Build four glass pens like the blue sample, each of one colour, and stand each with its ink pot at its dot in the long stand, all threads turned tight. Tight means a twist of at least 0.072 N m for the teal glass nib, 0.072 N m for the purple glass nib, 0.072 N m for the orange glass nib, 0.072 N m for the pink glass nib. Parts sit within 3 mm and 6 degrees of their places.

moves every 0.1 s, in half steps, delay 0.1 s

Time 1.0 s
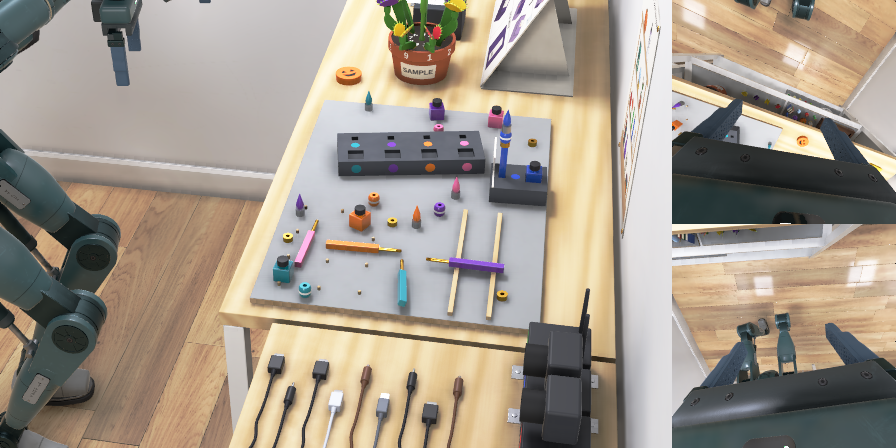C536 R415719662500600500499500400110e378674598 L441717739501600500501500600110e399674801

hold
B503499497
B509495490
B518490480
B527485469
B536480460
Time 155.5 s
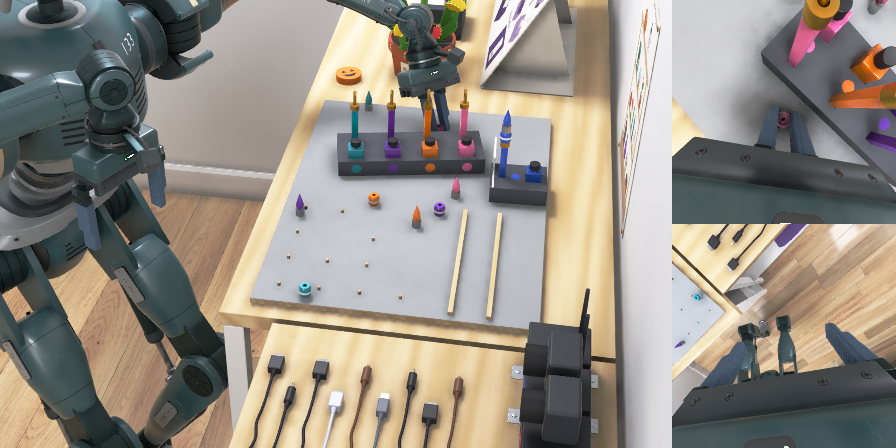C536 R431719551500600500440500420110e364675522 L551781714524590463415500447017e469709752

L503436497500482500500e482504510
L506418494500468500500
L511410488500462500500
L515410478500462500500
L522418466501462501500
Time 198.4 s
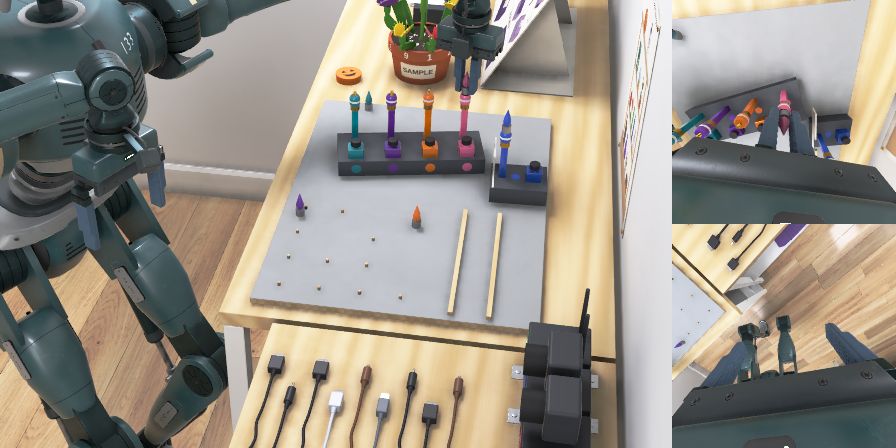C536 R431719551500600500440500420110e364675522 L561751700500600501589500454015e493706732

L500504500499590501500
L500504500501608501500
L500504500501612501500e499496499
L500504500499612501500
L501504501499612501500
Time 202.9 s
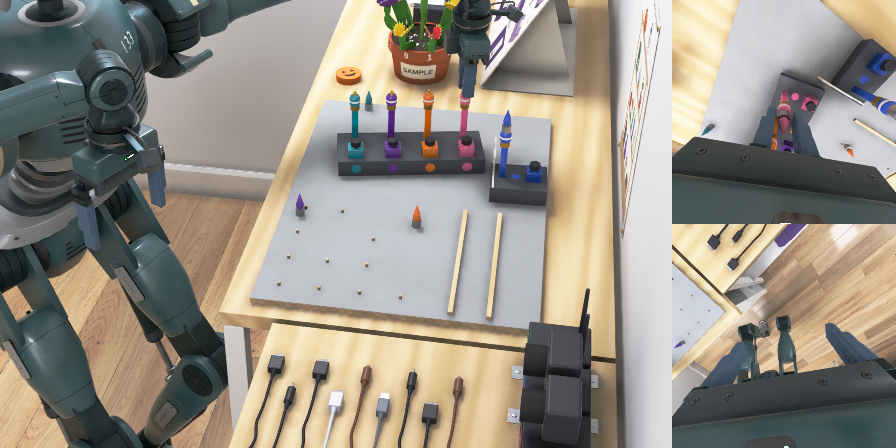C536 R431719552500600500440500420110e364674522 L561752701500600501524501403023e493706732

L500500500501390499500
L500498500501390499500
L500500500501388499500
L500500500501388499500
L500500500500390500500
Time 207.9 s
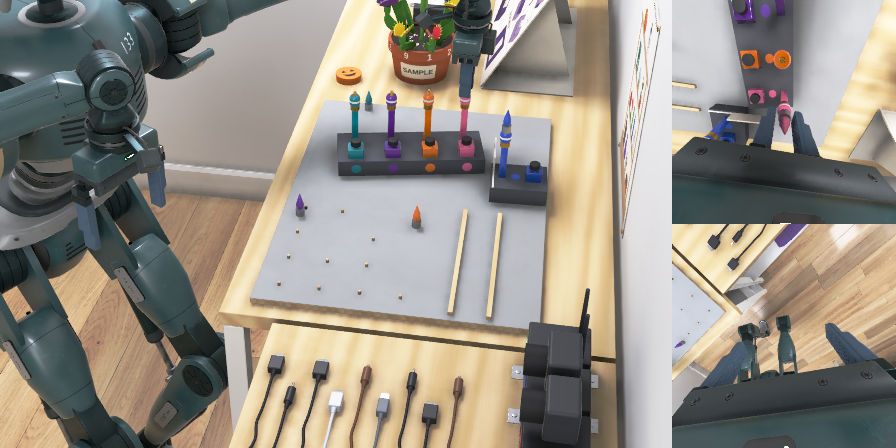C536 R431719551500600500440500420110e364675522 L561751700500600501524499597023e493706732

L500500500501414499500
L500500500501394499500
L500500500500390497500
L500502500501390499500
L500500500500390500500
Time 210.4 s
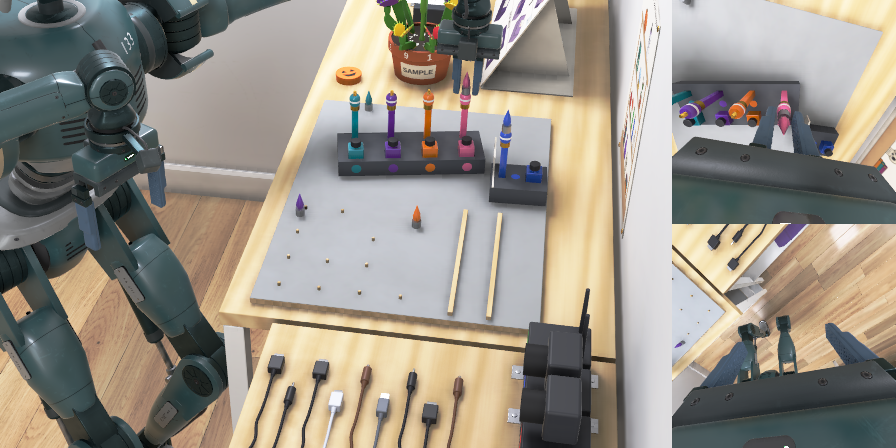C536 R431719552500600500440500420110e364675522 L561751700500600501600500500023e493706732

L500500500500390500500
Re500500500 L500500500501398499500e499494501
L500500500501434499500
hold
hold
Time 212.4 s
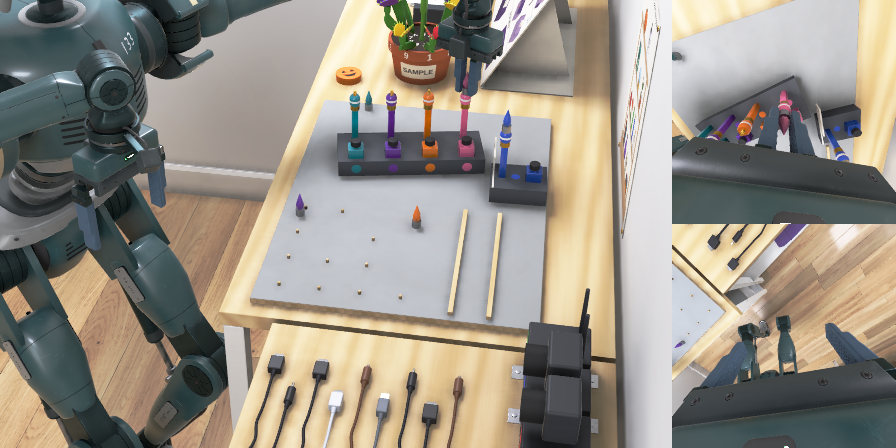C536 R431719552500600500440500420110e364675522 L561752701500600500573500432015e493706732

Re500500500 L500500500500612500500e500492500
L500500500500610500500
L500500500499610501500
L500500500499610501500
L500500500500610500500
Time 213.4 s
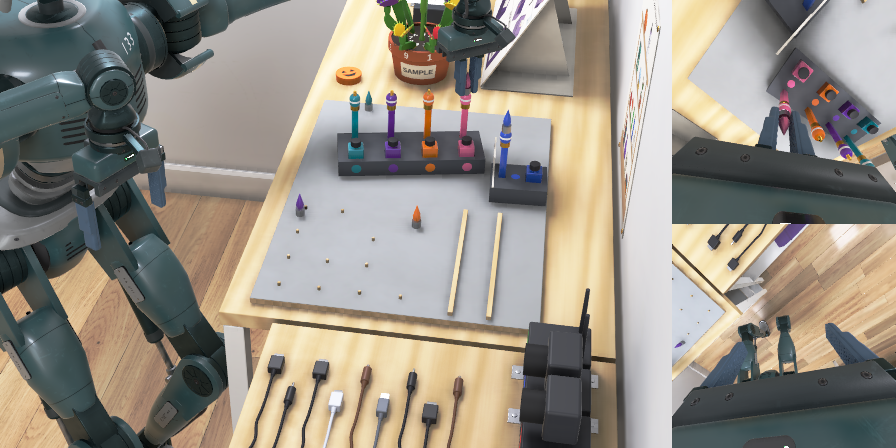C536 R431719552500600500440500420110e364675522 L561752701500600500405500467015e493706732

L500498500500610503500
L500500500500610503500
Re500500500 L500500500500612500500e499492501
L500500500499612501500
L500500500499612501500
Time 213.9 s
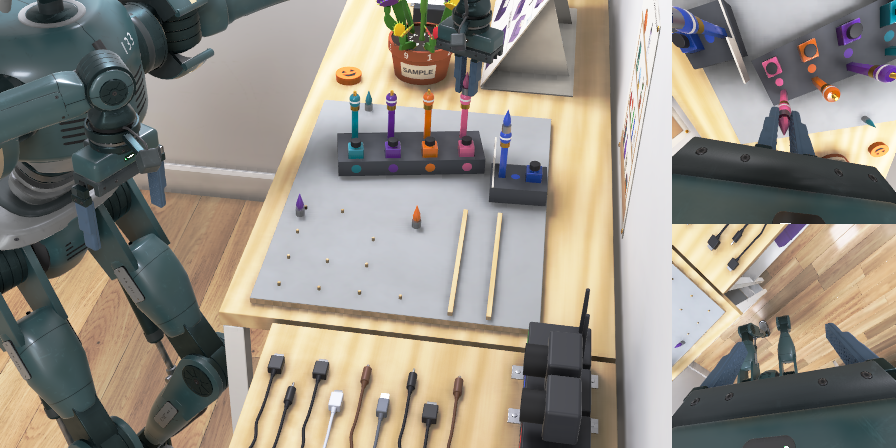C536 R431719552500600500440500420110e364675522 L561752701500600500430500572015e493705732

L499500499499612501500
L499498499500608500500
L500498500500610500500
L500498500499586501510
L500498500500542500507
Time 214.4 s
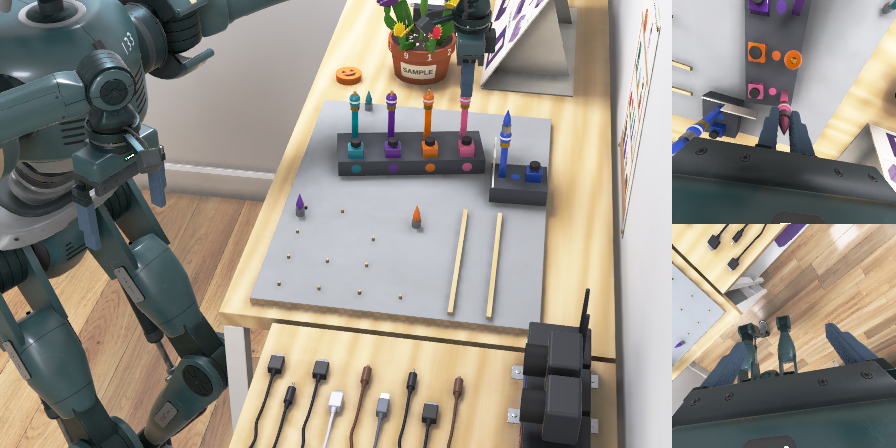C536 R431719552500600500440500420110e364675522 L561752700500600500514500599016e493706732

hold
hold
L499502501501476501500
L499502501501434501500
L500500500500404500500
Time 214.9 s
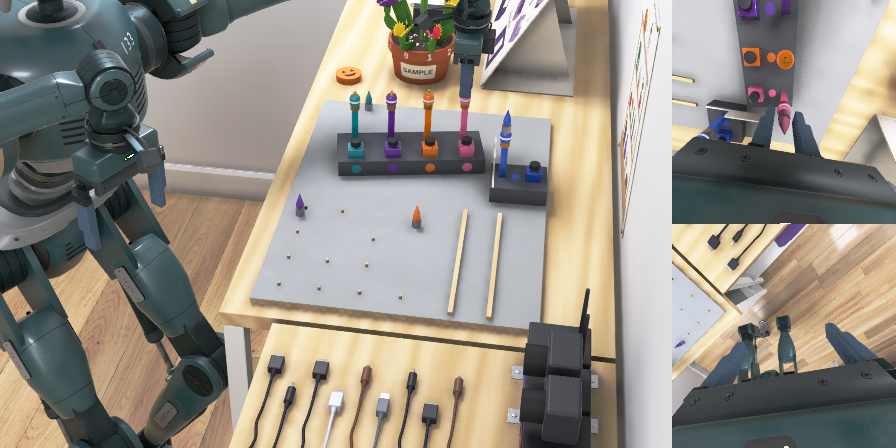C536 R431719552500600500440500420110e364675522 L560751701500600501511499599025e493706732

L501500499500394497500
L500500500501392499500
L500500500500396500500
Re500500500 L500500500500396500500e500494500
L500500500501394499500
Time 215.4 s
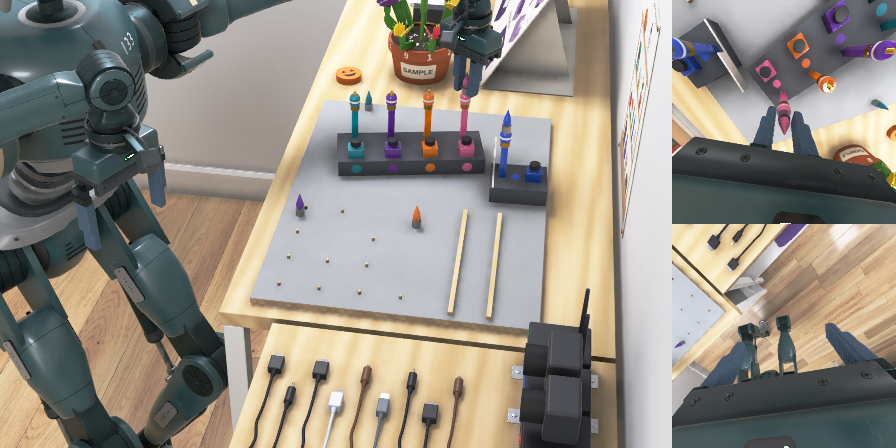C536 R431719551500600500440500420110e364675522 L560752701500600500424499565022e493706732

L500498500501394499500
L500500500501394499500
L500500500500394497500
L500500500500394497500
L500500500500394500500
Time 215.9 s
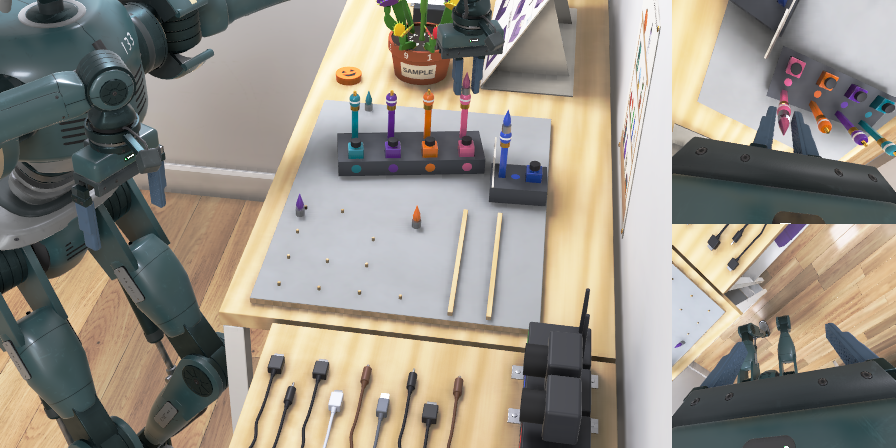C536 R431719551500600500440500420110e364675522 L560751700500600500404500472022e493706732

L500500500500394500500
L500500500501394499500
L500500500501392499500
Re500500500 L500500500500396500500e500494500
L500500500500394500500
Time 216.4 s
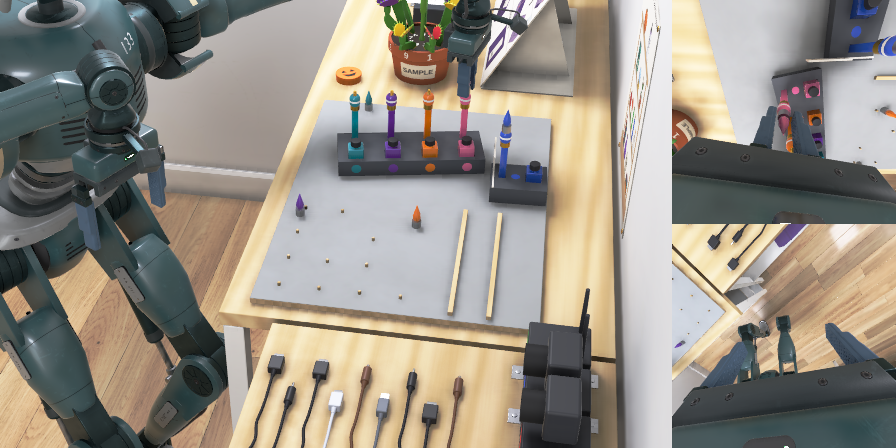C536 R431719552500600500440500420110e364675522 L560752700500600500479500402022e493706732

L500500500501392499500
L500500500501394499500
L500500500501394499500
L500500500500394500500
L500500500500394500500
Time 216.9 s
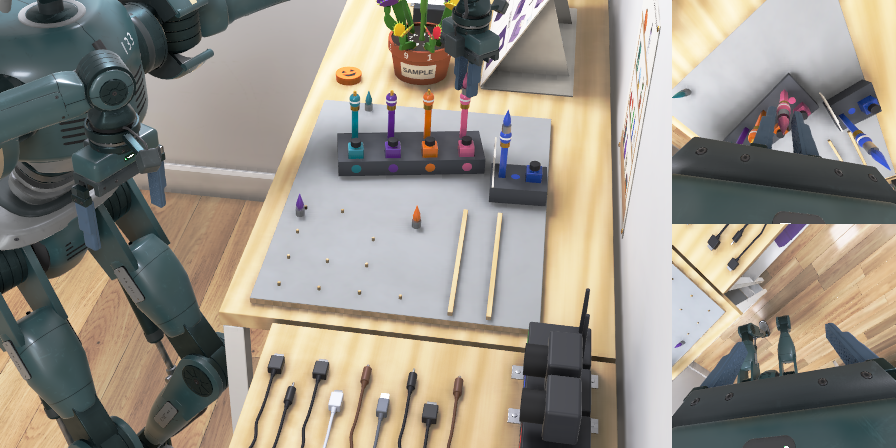C536 R431719551500600500440500420110e364675522 L560751700500600501563500422022e493706732

L500500500501392499500
L500500500501392499500
L500500500501394499500
Re500500500 L500500500500418500500e500494500
L500500500500460500500
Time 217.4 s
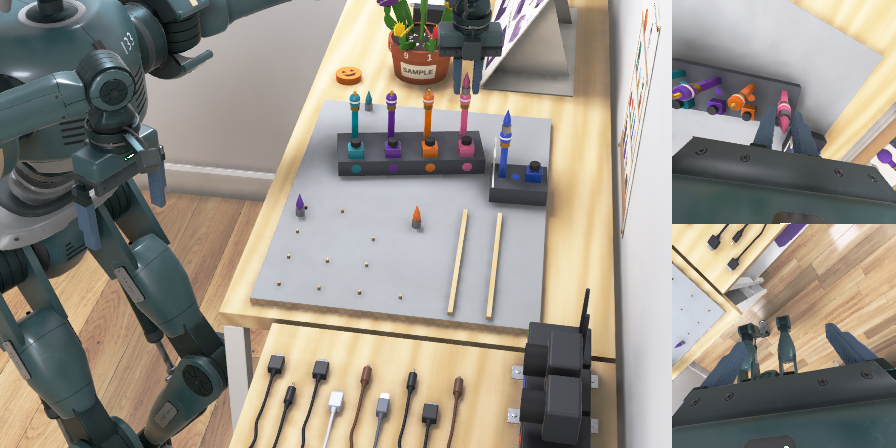C536 R431719552500600500440500420110e364675522 L560751701500600501600500508022e493707732

hold
hold
L500500500500500500493
hold
hold
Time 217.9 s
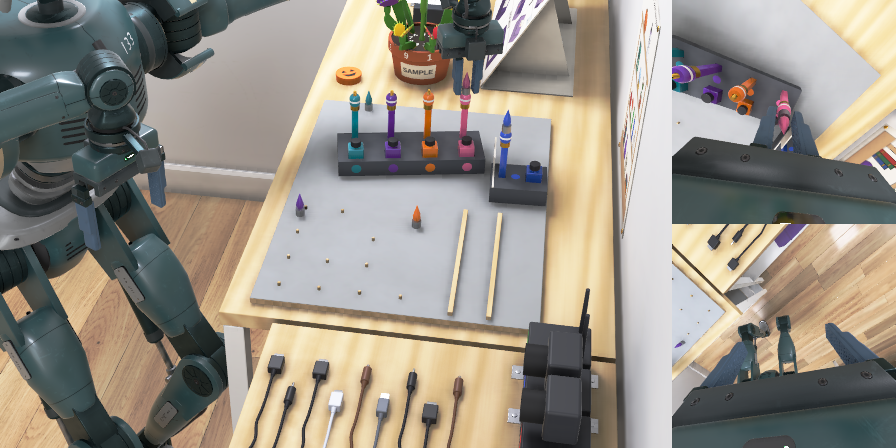C536 R431719552500600500440500420110e364675522 L561751701500600501598500519016e493706732

L500500500500502500494
hold
L500500500500500500494
L500500500500506500500
L500500500500546500500
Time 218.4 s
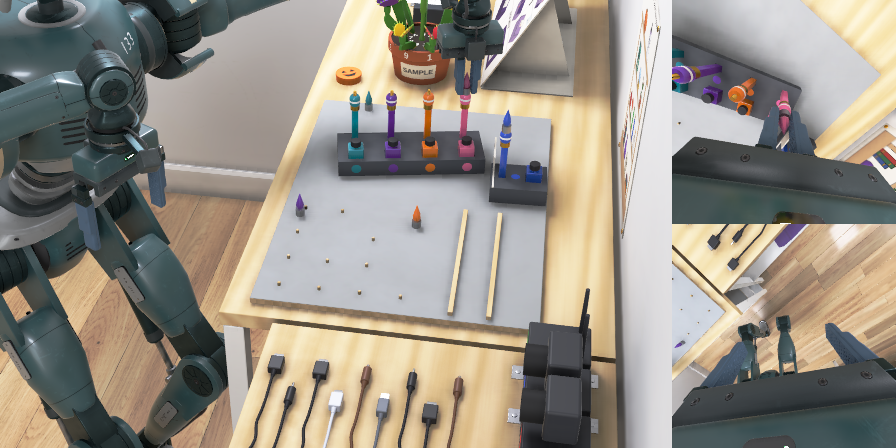C536 R431719551500600500440500420110e364675522 L561751701500600501599500516015e493706732

L500500500499588501500
L500500500499606501500
L500500500499608501500
L500500500500610500500
L500500500500612500500
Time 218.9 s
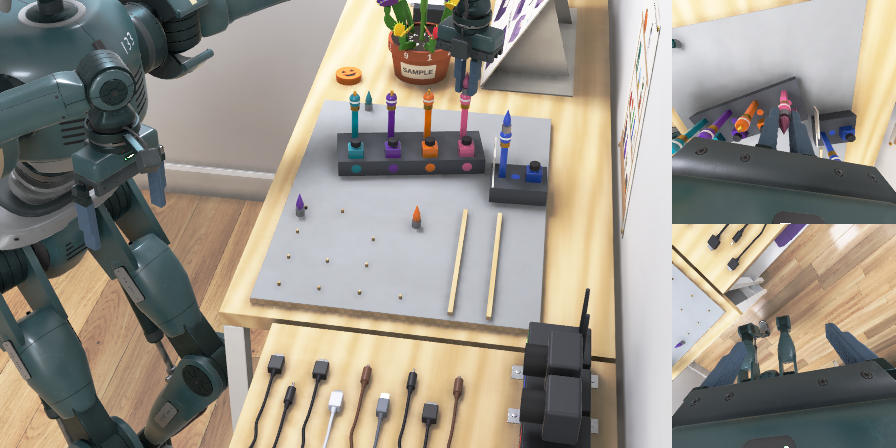C536 R431719551500600500440500420110e364675522 L561751701500600500572500431015e493706732

L500500500499612501500
L500500500499612501500
L500500500500610500500
Re500500500 L500500500500612500500e500492500
L500500500499610501500
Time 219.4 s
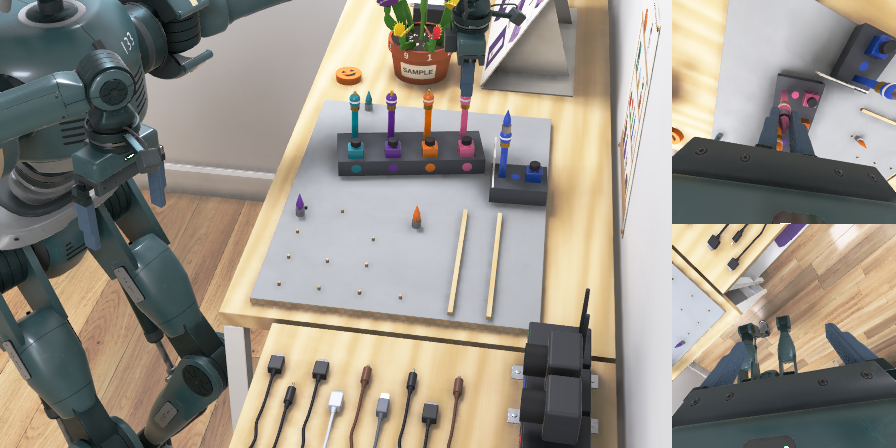C536 R431719552500600500440500420110e364675522 L561751701500600500488500401015e493707732

L500500500499612501500
L500500500500610500500
L500500500500610500500
L500500500500612503500
L500500500500610503500
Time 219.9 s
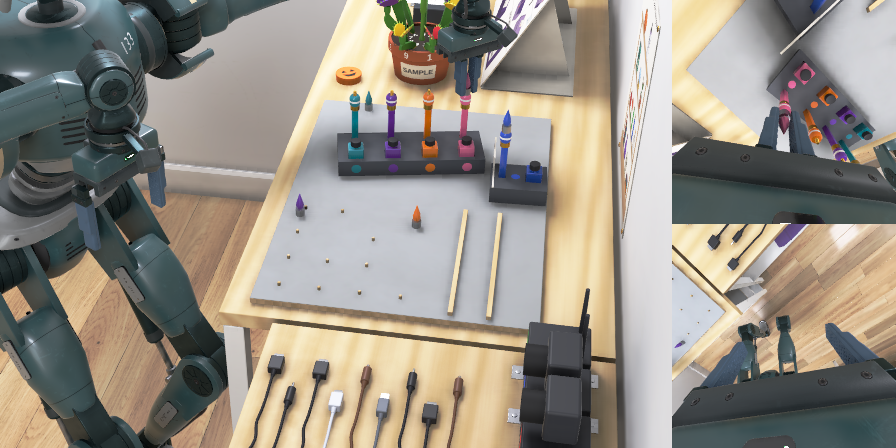C536 R431719552500600500440500420110e364675522 L561752701500600500409501459015e492706732

L500500500499610501500
L500500500499612501500
L500500500499612501500
L499500499500604500504
L500500500500566500500
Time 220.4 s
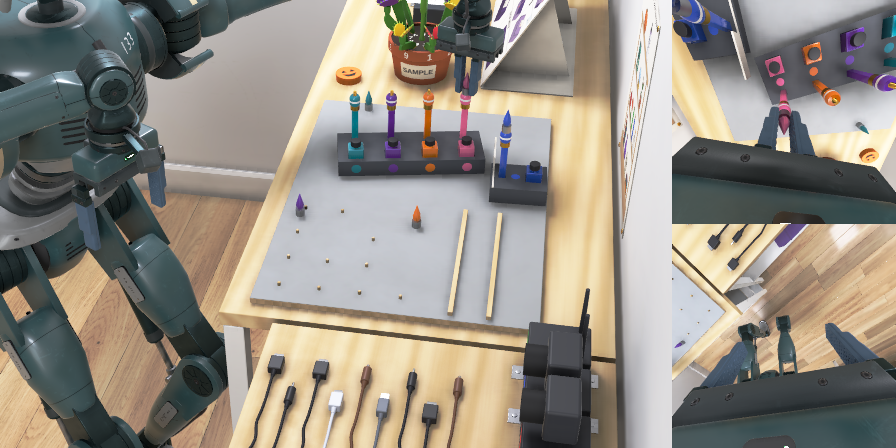C536 R431719551500600500440500420110e364675522 L561752701500600500422500563015e493706732

L500500500
hold
hold
L500500500500502500500
hold
hold
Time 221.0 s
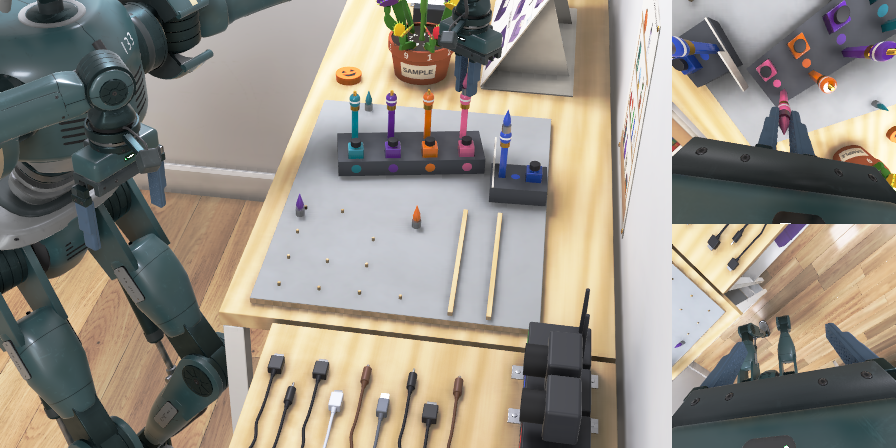C536 R431719552500600500440500420110e364675522 L561752701500600500430500571015e493706732

L500500500500542500500
L500500500500580500500e499494499
L500500500500562500500
hold
hold
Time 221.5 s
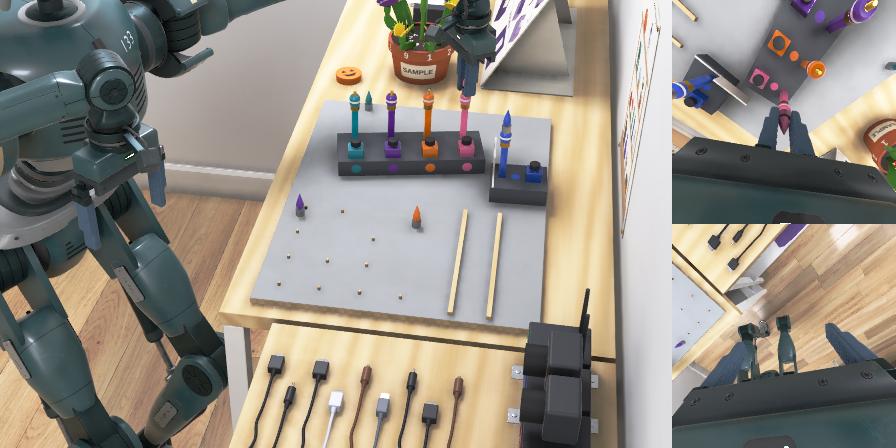C536 R431719552500600500440500420110e364674522 L561752701501600500462500592015e492706732

hold
L500500500500500500511
hold
hold
hold
hold
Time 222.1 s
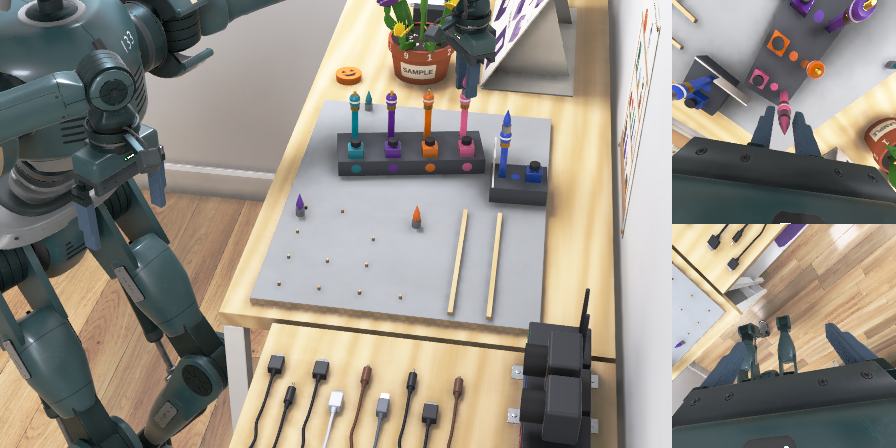C536 R431719552500600500440500420110e364674522 L561752700501600500462500593026e492706732

hold
L500478500
L500454497500498500504
L495434487500486500500
L488426472501472501500
L479442447500464500500
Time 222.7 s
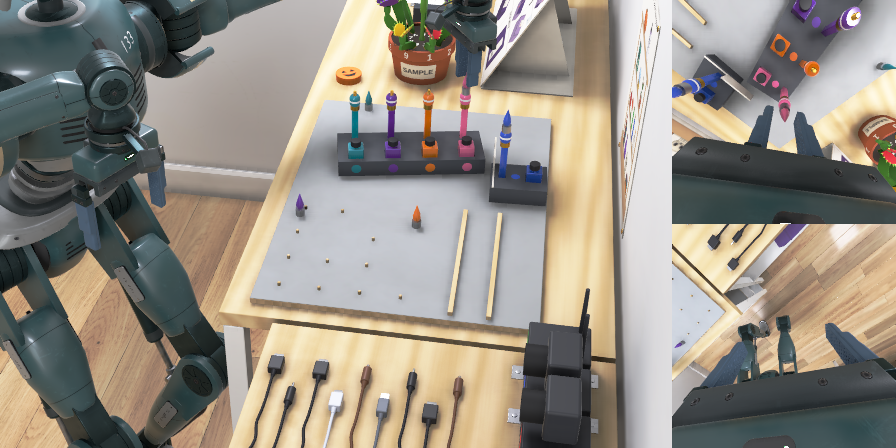C536 R431719552500600500440500420110e364674522 L560743700500600500458500591030e493704731

L471466426500460500500
L466488417500460500500
L466502414500460500500e509492481
L464514413500460500500
L464518416499460501500
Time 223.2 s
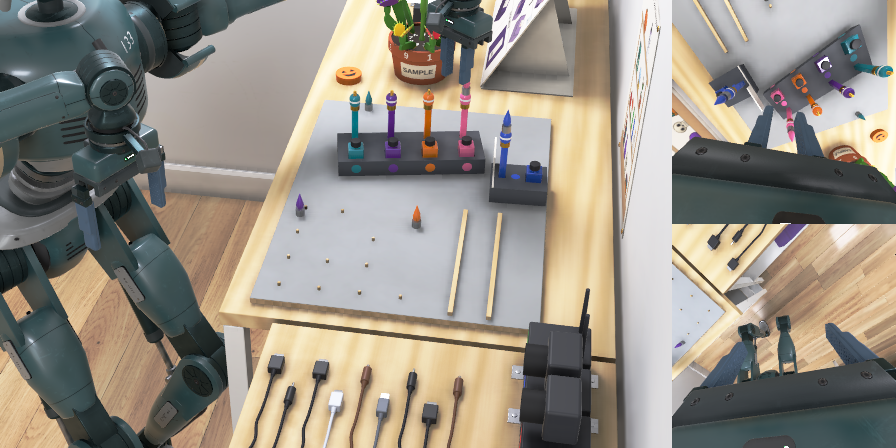C536 R431719552500600500440500420110e364675522 L553735681500600501429500571030e496702726

L464524416499462501500
L466528417500460500500
L467534419500460500500
L469542423500460500500
L472552428500460500500
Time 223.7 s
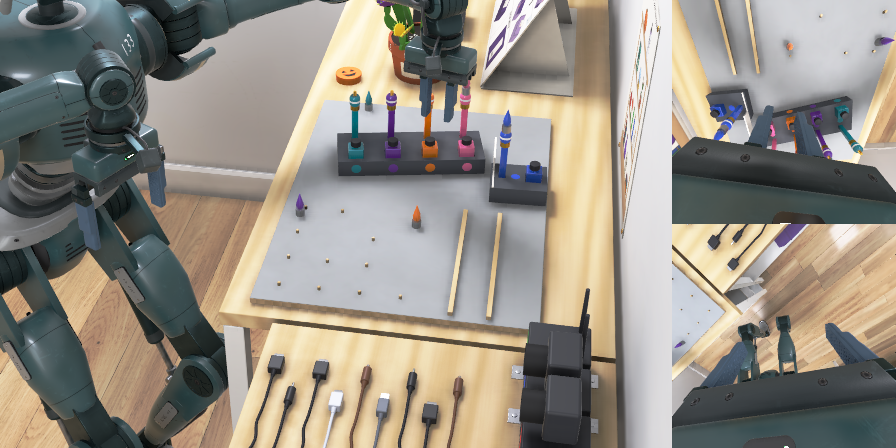C536 R431719551500600500440500420110e364675522 L543742658500600501409500541030e501703718

L474560434499460499500
L478572445499460499500
L481578457500462500500
L488576472500466500500
L494566486499470499500
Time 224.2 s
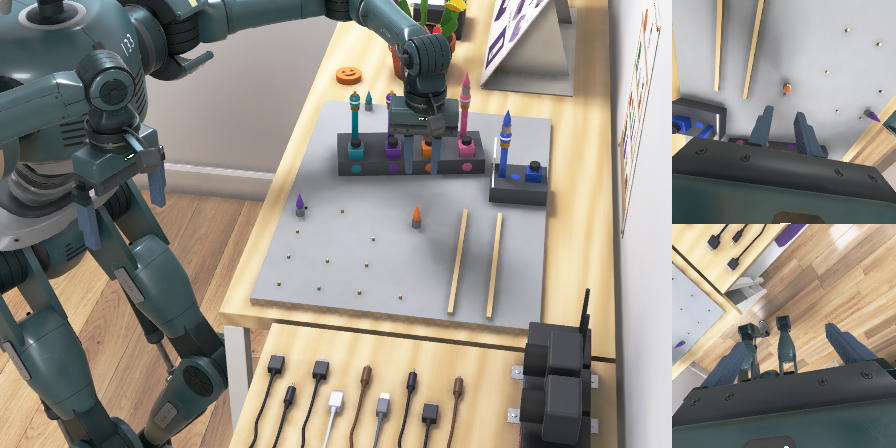C536 R431719552500600500440500420110e364675522 L537759642500600501400500505030e505708710

L497550494499478499500
L499530499499486501500
L500514500
hold
hold
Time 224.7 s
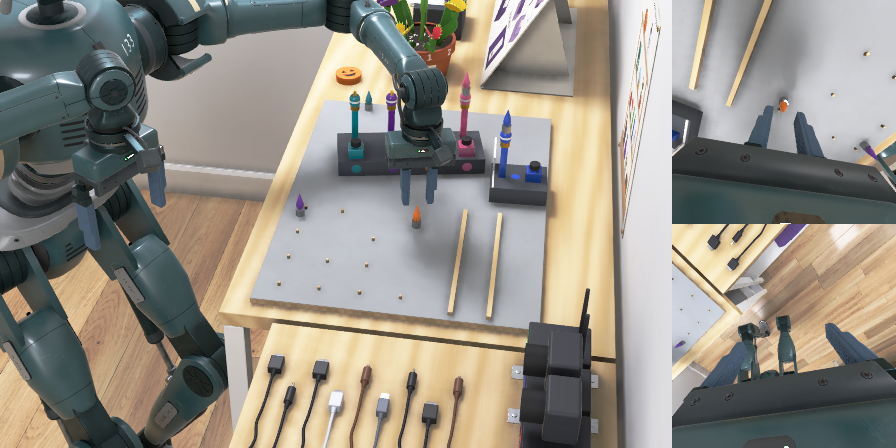C536 R431719551500600500440500420110e364675522 L536770640499600500401499487030e505712708

hold
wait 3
L500508500
L500516500
L501530501501500499500
L501538501
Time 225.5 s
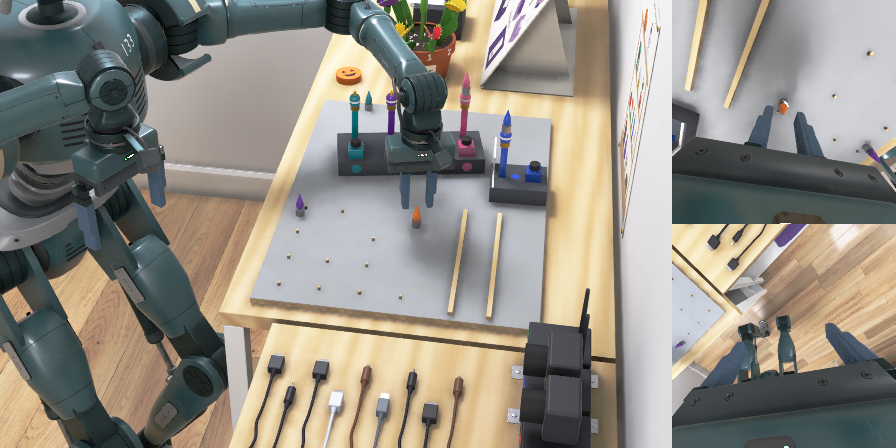C536 R431719551500600500440500420110e364675522 L536773640500600500401500488030e505712708

L500540500
L499536499e500504497
L500528500
L500516500
hold
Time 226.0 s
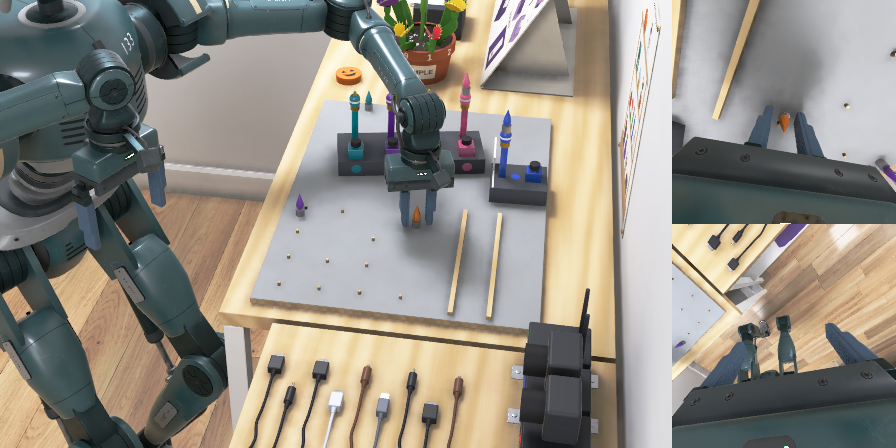C536 R431719552500600500440500420110e364675522 L536782640500600500401500488030e505715707

L500502500
L500500500499500499482
hold
L500500500500500500500
hold
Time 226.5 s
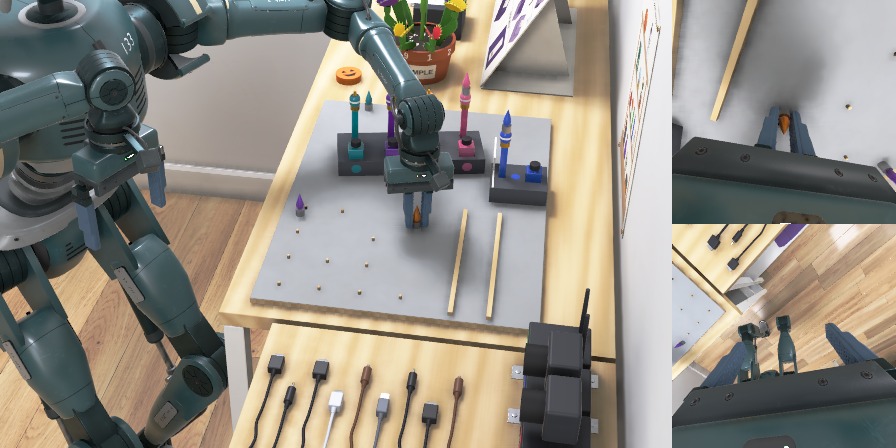C536 R431719552500600500440500420110e364675522 L536783640501600500401501488015e505715708

hold
L500500500500500500496
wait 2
L499484501500498500500
L500466506500492500500
L502454524500480500500
L505454544500468500500
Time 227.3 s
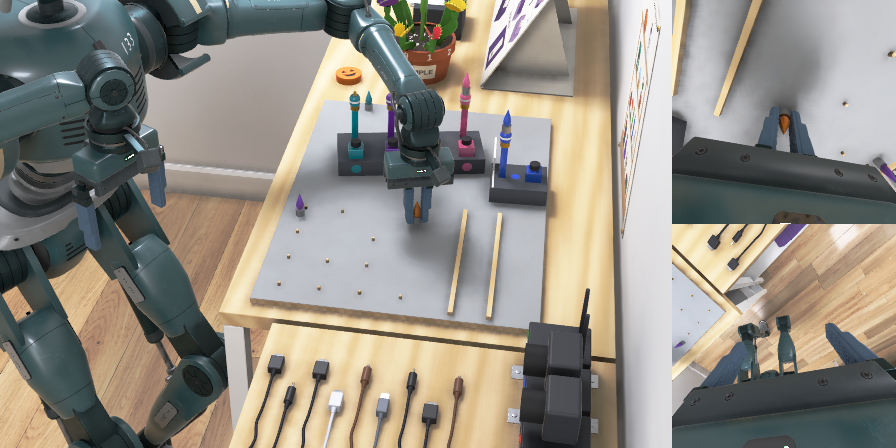C536 R431719551500600500440500420110e364675522 L536779640501600500401501485015e505714708

L507454559500462500500
L506458564501460501500
L506460564501460501500
L506462564500462500500
L506462566500462500500
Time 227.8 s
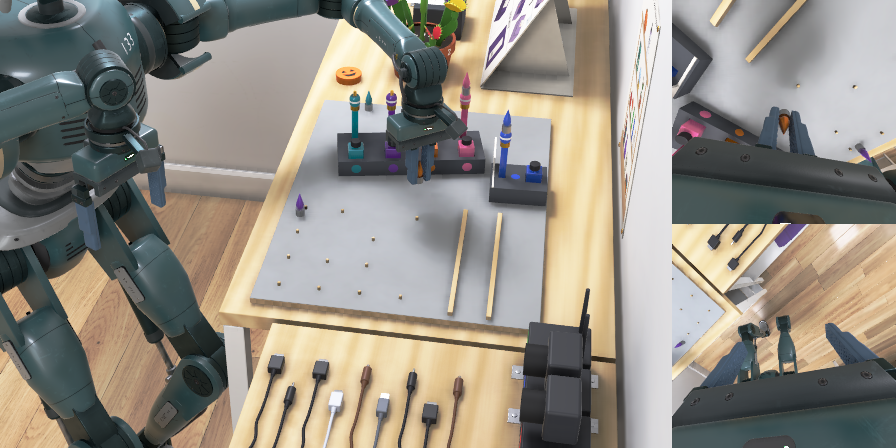C536 R431719551500600500440500420110e364675522 L537766657500600500413500450015e498709723

L506462566500460500500
L506462566501460501500
L506462564501462501500
L506460564500462500500
L507462565500462500500
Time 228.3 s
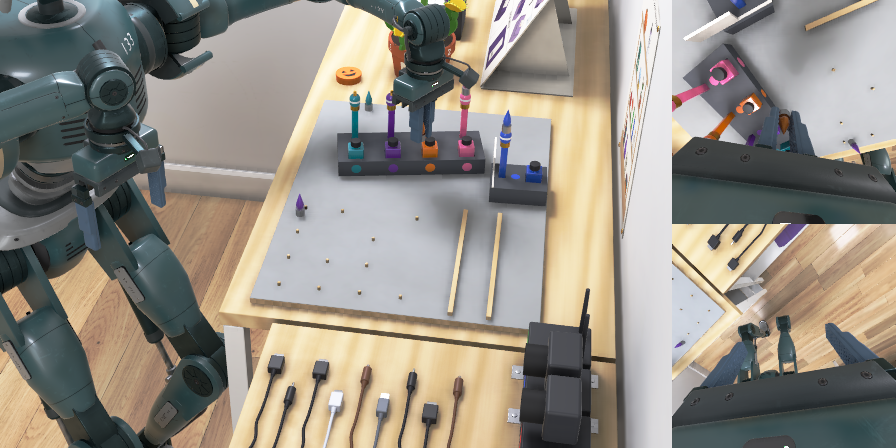C536 R431719551500600500440500420110e364675522 L539757673500600500434500425015e492707732

L507462565500462500500
L507462565501460501500
L506466566503460500500
L507472565501462499500
L505486555500468500500
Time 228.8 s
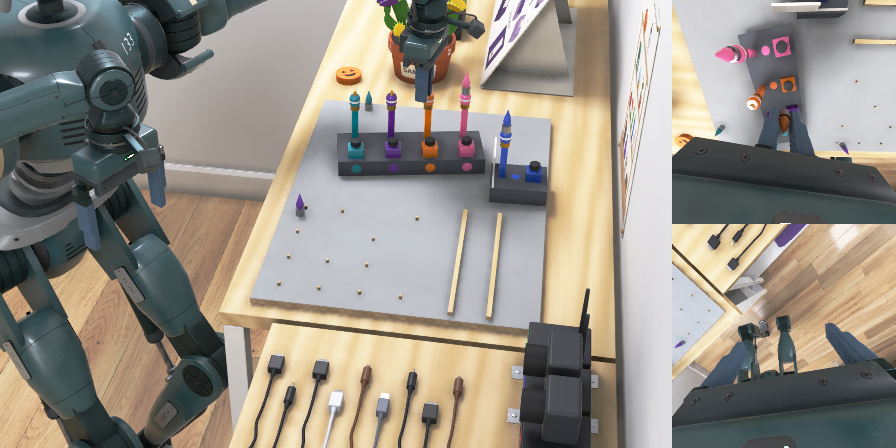C536 R431719551500600500440500420110e364675522 L540747691500600500466500406015e485706740

L504502540500476500500
L502512524500486500500
L502512510500492500500
L500508500
hold
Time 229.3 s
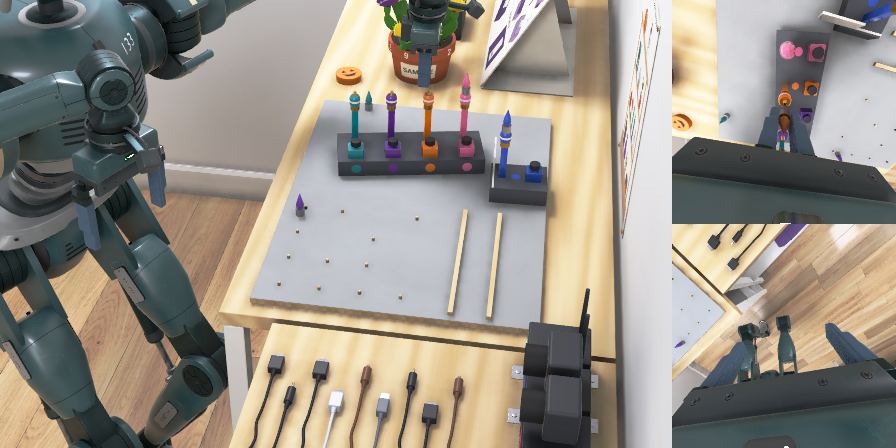C536 R431719552500600500440500420110e364675522 L541747700500600500486500401015e481706744

L500500500
hold
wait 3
L506500500
L508500500
L511502500
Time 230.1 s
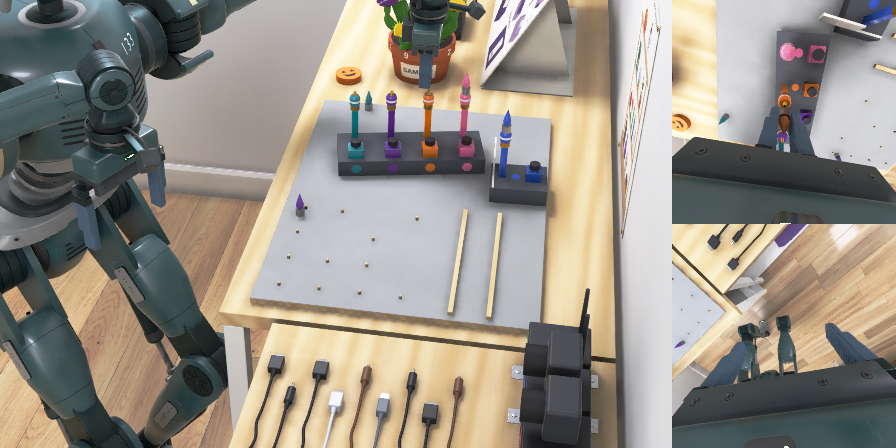C536 R431719552500600500440500420110e364675522 L542747700500600500486500401015e481706743

L510502501
L506504500
L503506500
L500508500
L500510500
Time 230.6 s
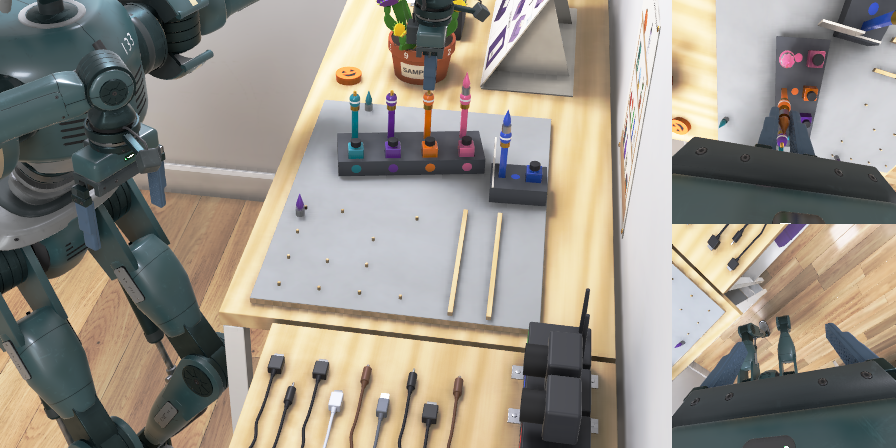C536 R431719552500600500440500420110e364675522 L544748700500600500486500401015e483706742

L500512500500498500500
L500512500
L500508500
L499504501
L500502500
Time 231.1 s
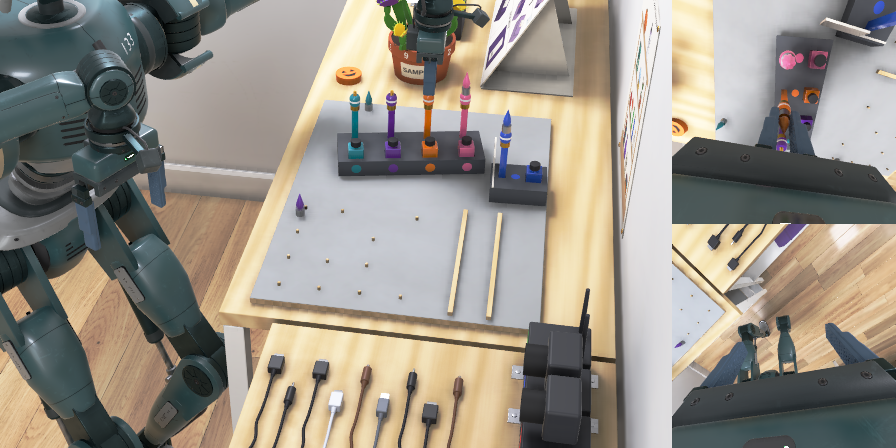C536 R431719552500600500440500420110e364675522 L544751700500600500486500401015e482707743

L500502500
hold
hold
L500502500500542500500
L500502500500584500500
L500502500500600500500
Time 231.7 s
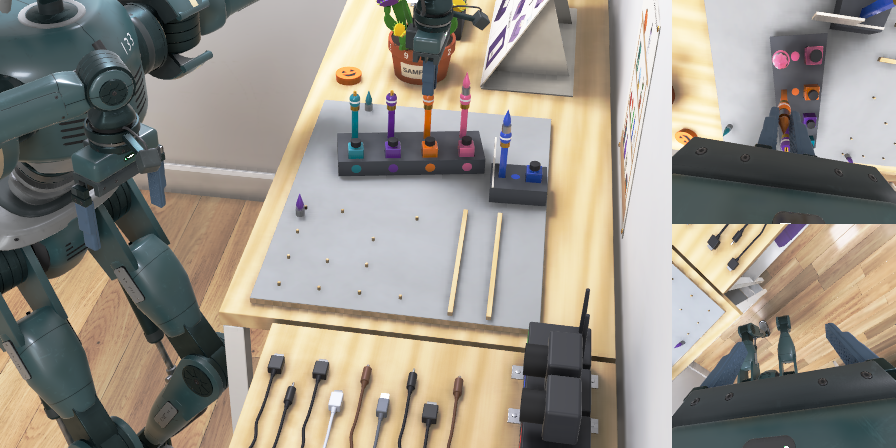C536 R431719551500600500440500420110e364675522 L544751700500600500466500406015e482707743

L500502500499602501500
L500502500499604501500
L500502500499604501500
L500502500500602500500
L500502500500602500500
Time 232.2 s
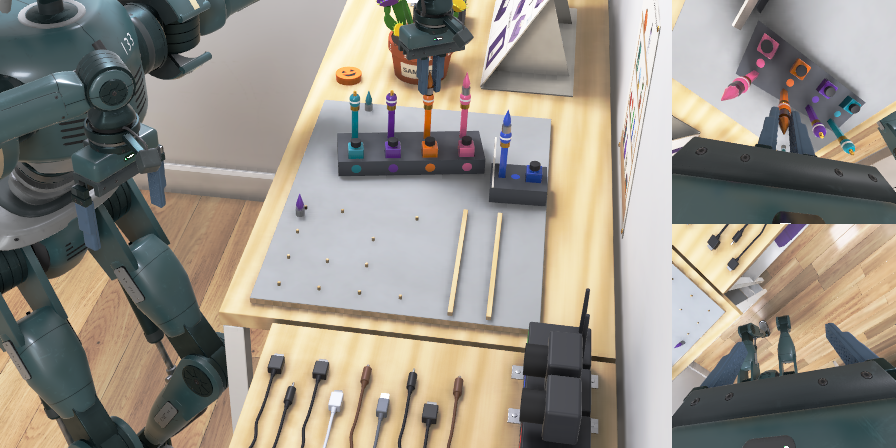C536 R431719551500600500440500420110e364675522 L544751700500600500404500473015e482707743

L500502500499602501500
L500502500499602501500
L500502500499602501500
L500502500499602501500
L500502500499604501500
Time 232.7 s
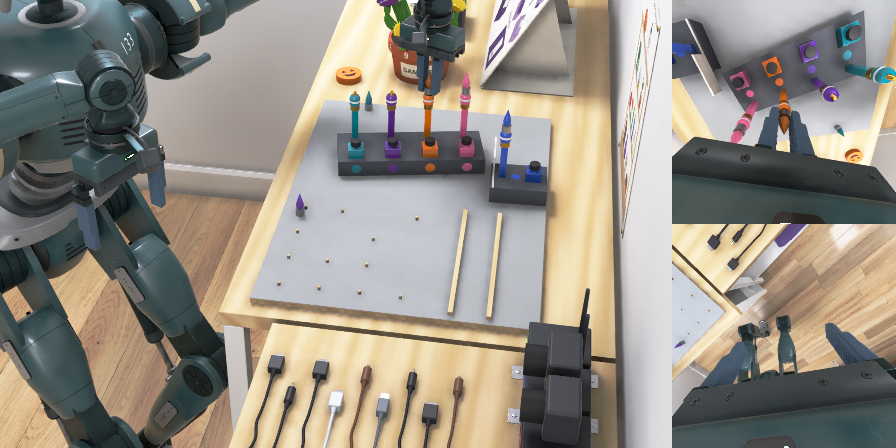C536 R431719551500600500440500420110e364675522 L544751700500600500421500562015e482707743

L500502500500602500500
L500502500500600500500
L500502500499602501500
L500502500499604501500
L500502500500596500510
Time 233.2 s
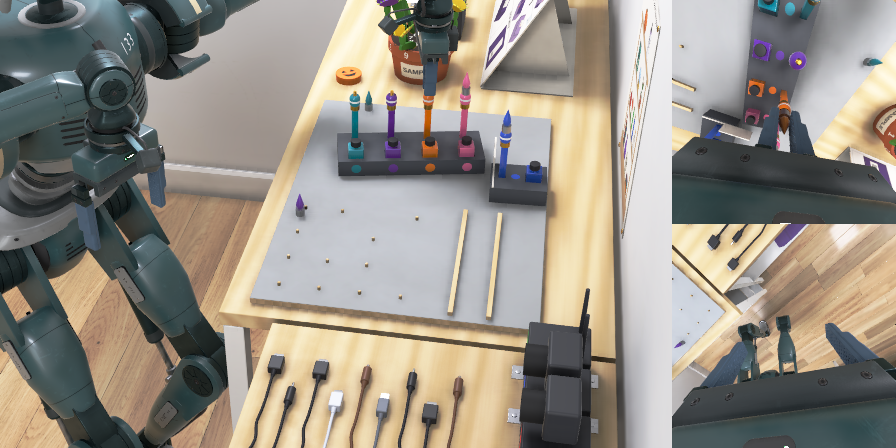C536 R431719551500600500440500420110e364675522 L544751700500600500505500600015e482707743

L500502500500560500507
hold
L500498500500504500500
L500498500500494500500
L500500500500454500500
